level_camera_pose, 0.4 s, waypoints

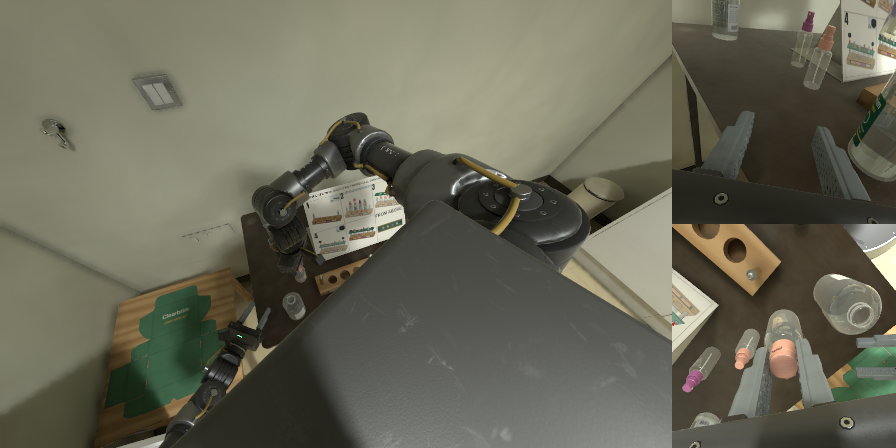R -121 659 302, -1 100 1, -23 1 -97, 22. L -269 815 215, 30 22 93, 95 0 -30, 53. Base. Head -44 54. Camera 864, 0 81 58, 100 0 0
R470665325499600501477501403022 L433704304530522593595500470053 B500500500 E500500

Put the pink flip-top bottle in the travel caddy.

R504662336500600500492500400013 E501500
